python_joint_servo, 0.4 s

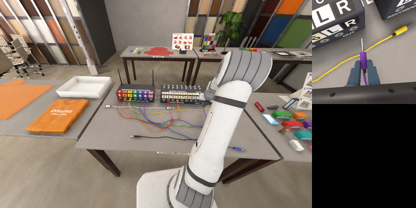R joints 33 26 107 3 27 -7, 549 -311 930, 29 -16 -94, -48 -88 0, 12. Torso joints 452. Base. Camera 6 139 1490, 73 -10 -68, -13 -99 0
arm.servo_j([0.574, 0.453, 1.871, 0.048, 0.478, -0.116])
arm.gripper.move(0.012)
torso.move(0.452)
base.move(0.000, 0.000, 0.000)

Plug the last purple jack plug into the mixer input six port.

arm.servo_j([0.498, 0.433, 1.930, 0.208, 0.460, -0.445])
arm.gripper.move(0.000)
